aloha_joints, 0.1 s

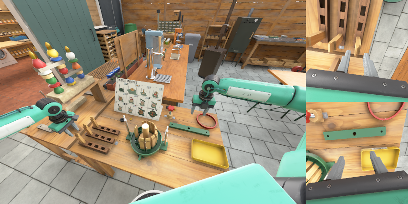R joints 101 74 -107 118 -90 83 -112, 482 -390 222, 0 0 -100, -41 -91 0, 60. L joints 80 61 -90 103 83 -82 -78, 568 358 158, 1 -1 -100, -86 50 -1, 30. Torso joints 676. Base. Camera 136 -20 694, 72 -17 -67, -23 -97 0
[1.394, 1.066, -1.570, 1.792, 1.451, -1.427, -1.366, 0.27, 1.768, 1.288, -1.866, 2.059, -1.575, 1.451, -1.960, 0.55, 0.676, 0.000, 0.000, 0.000]

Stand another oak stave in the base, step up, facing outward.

[1.373, 1.063, -1.576, 1.785, 1.436, -1.406, -1.366, 0.28, 1.768, 1.288, -1.866, 2.059, -1.574, 1.451, -1.960, 0.55, 0.676, 0.000, 0.000, 0.000]
